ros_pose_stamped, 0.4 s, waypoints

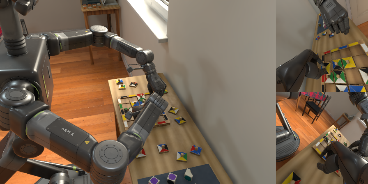R 435 -104 72, 0 0 -100, -25 97 0, 11, tips 15 28 125, 15 66 125, 6 43 74, -10 40 66, -21 39 60. L 549 52 80, 0 0 -100, -37 93 0, 1, tips 15 -37 125, 16 -60 125, 7 -45 65, -10 -42 58, -22 -41 52. Base. Camera 275 -806 781, 17 79 -58, 97 -22 -1
right_pose: {position: {x: 0.4350, y: -0.1038, z: 0.0715}, orientation: {x: -0.123, y: 0.992, z: 0.000, w: 0.002}}
right_gripper: {position: 0.0109}
right_thumb: {thumb_x: 0.0145, thumb_y: 0.0284, thumb_z: 0.1247}
right_index: {index_x: 0.0151, index_y: 0.0655, index_z: 0.1252}
right_middle: {middle_x: 0.0063, middle_y: 0.0432, middle_z: 0.0743}
right_ring: {ring_x: -0.0097, ring_y: 0.0402, ring_z: 0.0657}
right_little: {little_x: -0.0214, little_y: 0.0389, little_z: 0.0595}
left_pose: {position: {x: 0.5492, y: 0.0524, z: 0.0804}, orientation: {x: 0.189, y: -0.982, z: -0.002, w: 0.000}}
left_gripper: {position: 0.0006}
left_thumb: {thumb_x: 0.0151, thumb_y: -0.0366, thumb_z: 0.1245}
left_index: {index_x: 0.0156, index_y: -0.0596, index_z: 0.1252}
left_middle: {middle_x: 0.0068, middle_y: -0.0449, middle_z: 0.0649}
left_ring: {ring_x: -0.0104, ring_y: -0.0416, ring_z: 0.0578}
left_little: {little_x: -0.0217, little_y: -0.0410, little_z: 0.0525}
base: {forward: 0.0000, left: 0.0000, turn_left: 0.000}

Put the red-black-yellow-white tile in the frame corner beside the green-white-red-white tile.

right_pose: {position: {x: 0.4260, y: -0.1474, z: 0.0711}, orientation: {x: -0.245, y: 0.970, z: -0.001, w: 0.002}}
right_gripper: {position: 0.0111}
right_thumb: {thumb_x: 0.0146, thumb_y: 0.0283, thumb_z: 0.1248}
right_index: {index_x: 0.0149, index_y: 0.0653, index_z: 0.1251}
right_middle: {middle_x: 0.0062, middle_y: 0.0433, middle_z: 0.0746}
right_ring: {ring_x: -0.0097, ring_y: 0.0404, ring_z: 0.0656}
right_little: {little_x: -0.0211, little_y: 0.0390, little_z: 0.0593}
left_pose: {position: {x: 0.5099, y: 0.0204, z: 0.0798}, orientation: {x: -0.132, y: -0.991, z: -0.002, w: 0.001}}
left_gripper: {position: 0.0000}
left_thumb: {thumb_x: 0.0152, thumb_y: -0.0442, thumb_z: 0.1224}
left_index: {index_x: 0.0167, index_y: -0.0525, index_z: 0.1230}
left_middle: {middle_x: 0.0068, middle_y: -0.0448, middle_z: 0.0647}
left_ring: {ring_x: -0.0105, ring_y: -0.0417, ring_z: 0.0577}
left_little: {little_x: -0.0211, little_y: -0.0402, little_z: 0.0531}
base: {forward: 0.0001, left: 0.0000, turn_left: 0.000}
